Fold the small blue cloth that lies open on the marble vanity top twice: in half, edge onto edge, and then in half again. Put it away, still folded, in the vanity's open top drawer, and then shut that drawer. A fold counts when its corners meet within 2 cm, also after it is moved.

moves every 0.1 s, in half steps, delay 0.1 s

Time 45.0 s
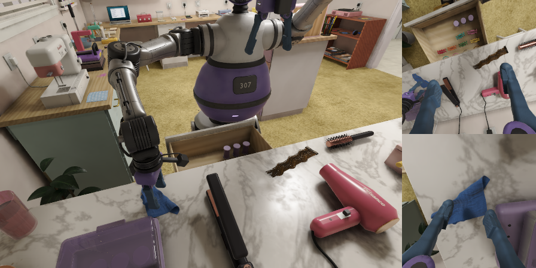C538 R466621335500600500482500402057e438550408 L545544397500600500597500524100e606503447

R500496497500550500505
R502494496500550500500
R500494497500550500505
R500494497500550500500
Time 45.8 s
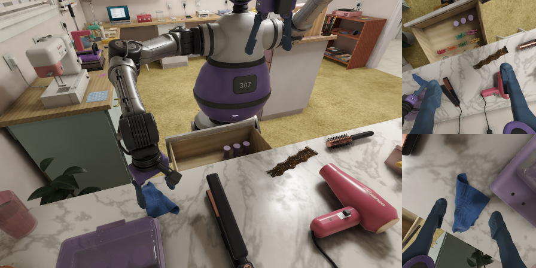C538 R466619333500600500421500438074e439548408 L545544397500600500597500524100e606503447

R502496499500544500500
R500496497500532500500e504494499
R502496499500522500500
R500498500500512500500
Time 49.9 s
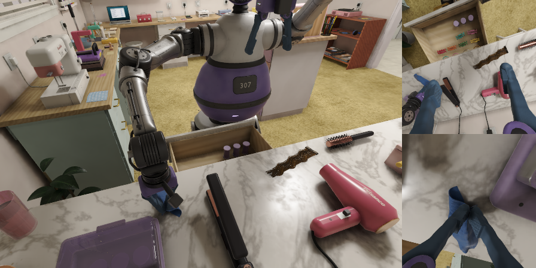C538 R471628330500600500410500457002e447554404 L545544397500600500597500524100e606503447

R506500500500486500500
R504500502500488500500
R505502503500488500500
R504500502500486500500
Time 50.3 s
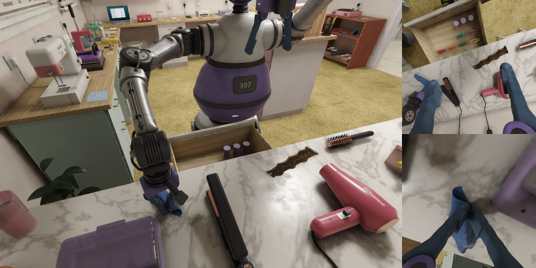C538 R472628330500600500414500449002e447554404 L545544397500600500597500524100e606503447

R506500500500486500500e504494499
R506500500500486500500
R504500502500486500500
R504502502500488500500
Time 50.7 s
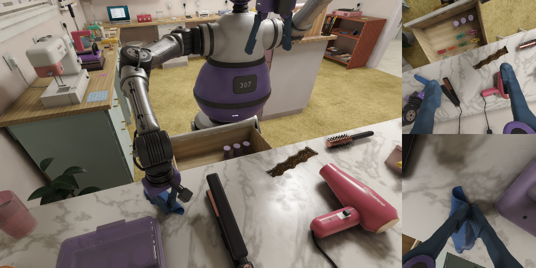C538 R473628330500600500420500440002e447553404 L545544397500600500597500524100e606503447

R504500502500488500500
R506500500500486500500
R504500502500486500500
R504500502500486500500
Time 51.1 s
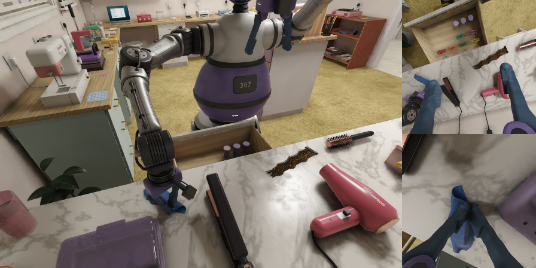C538 R474628331500600500426500432002e447554404 L545544397500600500597500524100e606503447

R504500502500488500500
R506500500500488500500
R506500500500486500500
R504500502500486500500
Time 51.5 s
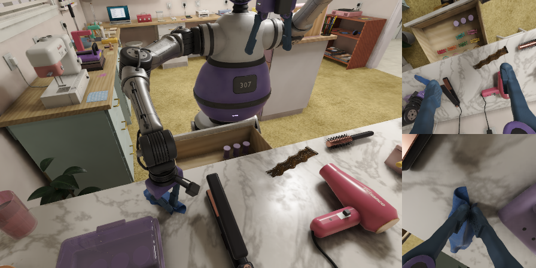C538 R475628331500600500433500425002e447554404 L545544397500600500597500524100e606503447

R504502502500486500500
R504502502500488500500
R504500502500488500500
R504500502500488500500
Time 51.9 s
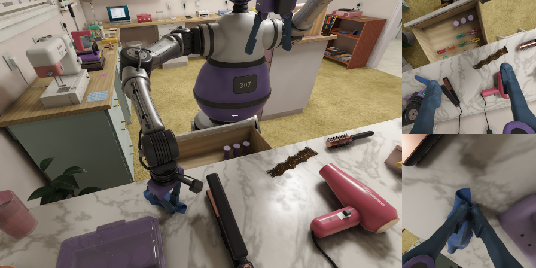C538 R476628331500600500441500419002e447554404 L545544397500600500597500524100e606503447

R503500500502488499500
hold
R500500500500498500500
hold
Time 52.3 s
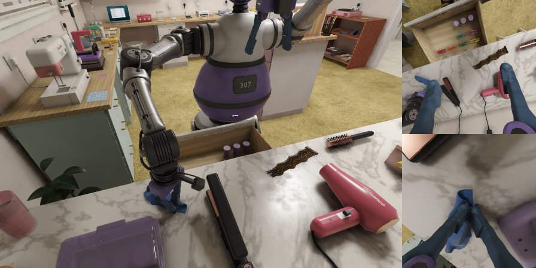C538 R476628331501600500448501415002e448554404 L545544397500600500597500524100e606503447

hold
hold
R511494501500504500500
R523490502500510500500
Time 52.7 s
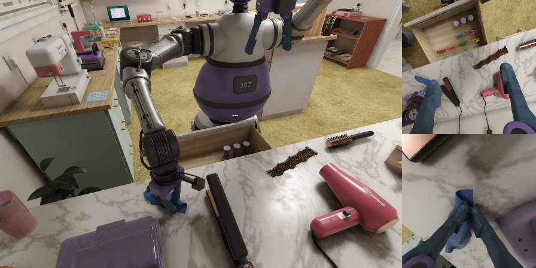C538 R477628331500600500448500415002e447554404 L545544397500600500597500524100e606503447

R525494502500510500500e513488497
R523500502500508500500
R520504502500508500500
R518508500500508500500
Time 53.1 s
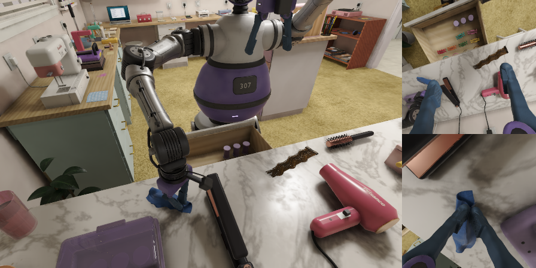C538 R482627332500600500442500419002e450553403 L545544397500600500597500524100e606504447

hold
R503502500500502500500
R500500500
hold
R500500500
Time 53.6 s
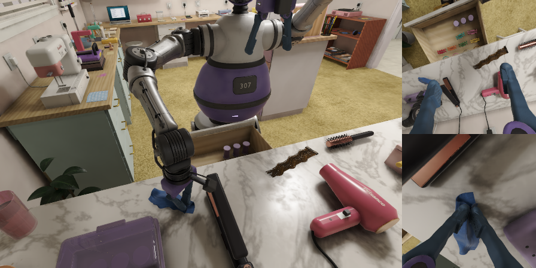C538 R484628332500600500439500420002e451553402 L545544397500600500597500524100e606504447

R502494506493496504500
R503486513487492506500
R503480516484492509500
R504480517484492509500
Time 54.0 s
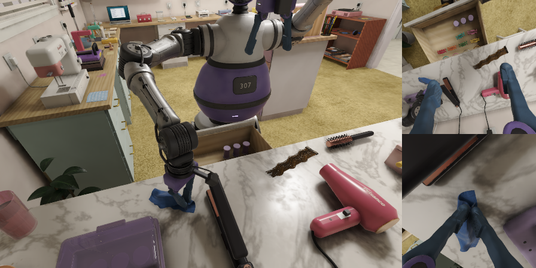C538 R484626334497600493443493418002e448551404 L545544397500600500597500524100e606504447

R505482519484490509500
R505484522482490510500
R505488519482492510500
R504490515482494510500
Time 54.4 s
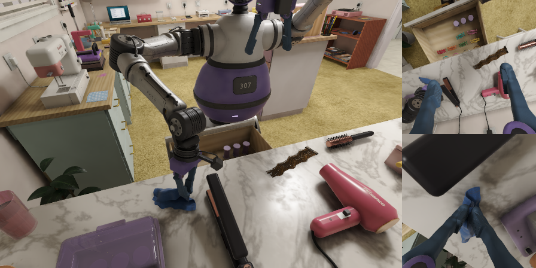C538 R485623338491597479449478417002e441545407 L545544397500600500597500524100e606504447

R504492515482494510500
R504494517481494511500
R504494517481496511500
R504494517481496511500
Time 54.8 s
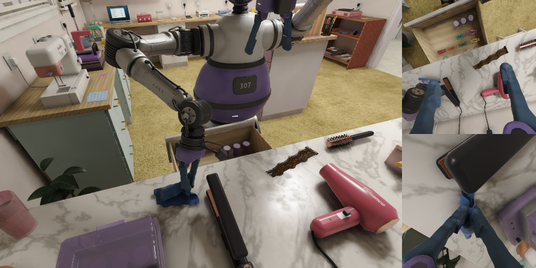C538 R486621342484592463456460420002e437541410 L545544397500600500597500524100e606504447

R507494518481494511500e488506505
R507496518481494511500
R505500519482496510500
R505500519482498510500
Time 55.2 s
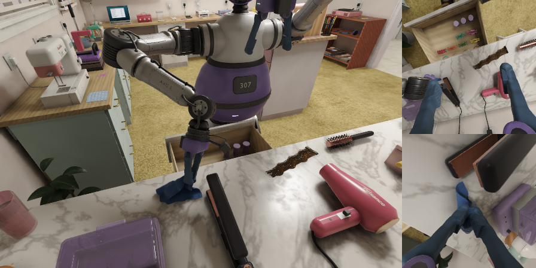C538 R488620346479584450463445425002e436542410 L545544397500600500597500524100e606503447

R507502520481498508500
R505506522482498507500
R505510522484500509500e503520495
R508512522484500509500e506532492
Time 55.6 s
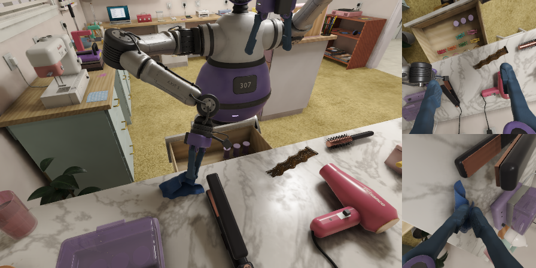C538 R489621350475576440467435432002e436542410 L545544397500600500597500524100e606503447

R508512522482500507500
R508510522482500507500
R507510520485500507500
R505510519487500506500
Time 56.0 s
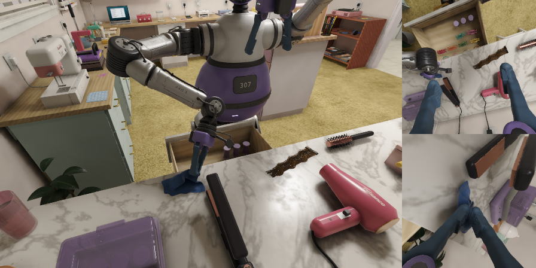C538 R491623355471566431471425441002e438547408 L545544397500600500597500524100e606503447

hold
hold
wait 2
R500500500
hold
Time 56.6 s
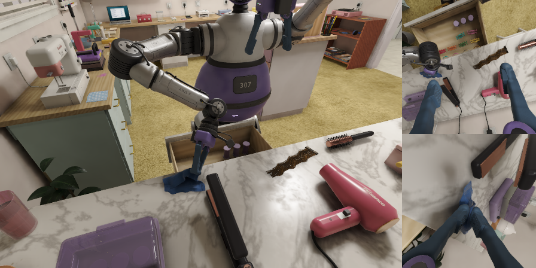C538 R491624357470562428472422444002e439549407 L545544397500600500597500524100e606503447

R500500500498500501500
hold
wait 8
R502500499503498497500
R505500496507494496500
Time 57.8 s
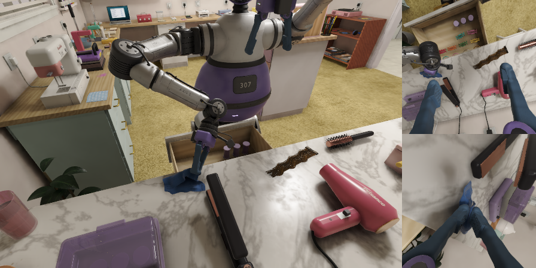C538 R491624357469562427473421445002e440549407 L545544397500600500597500524100e606503447

R503498495509492495500
R503498495510492494500
R506500495510492494500
R506500495509492495500
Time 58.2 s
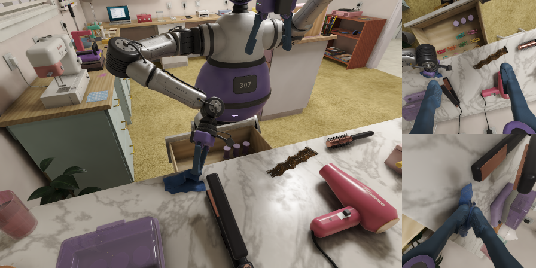C538 R492624356475567430473426438002e437548409 L545544397500600500597500524100e606503447

R503500495509492495500
R502500496509492495500
R503500495509492495500
R503500495510492497500
